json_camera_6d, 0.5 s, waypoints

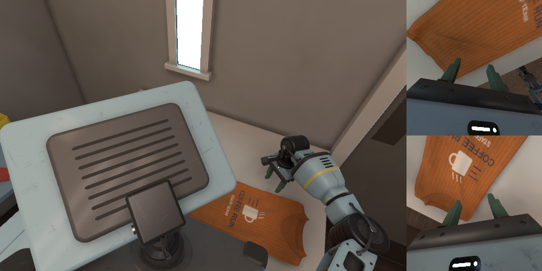R 281 191 884, -15 75 64, -37 -65 67, 60. L -76 178 877, 2 68 74, 37 68 -63, 60. Base. Camera 887, 5 -71 -70
{"right": {"position": [0.281, 0.191, 0.884], "rotation": [-0.917, 0.135, -0.376, -0.369, -0.647, 0.667], "gripper": 0.060}, "left": {"position": [-0.076, 0.178, 0.877], "rotation": [0.930, -0.282, 0.235, 0.367, 0.680, -0.635], "gripper": 0.060}, "base": [0.000, 0.000, 0.000]}

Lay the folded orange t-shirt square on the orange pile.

{"right": {"position": [0.146, 0.188, 0.941], "rotation": [-0.546, 0.387, -0.743, -0.819, -0.436, 0.373], "gripper": 0.060}, "left": {"position": [0.035, 0.262, 0.861], "rotation": [0.574, -0.652, 0.494, 0.818, 0.431, -0.382], "gripper": 0.060}, "base": [0.000, 0.000, 0.000]}
